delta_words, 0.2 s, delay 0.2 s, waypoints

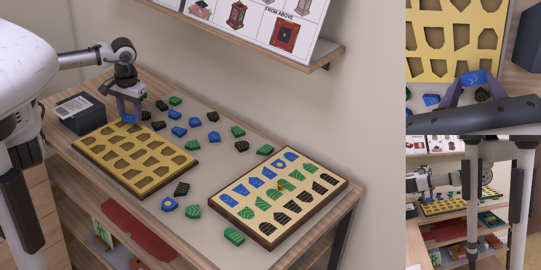R -223 855 1218, 0 100 1, -87 0 49, 51. Base. Camera 1722, 0 61 79, 100 -1 0

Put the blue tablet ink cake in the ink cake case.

R left 16 down 2 away 7 ccw 47 close 6 B500500500
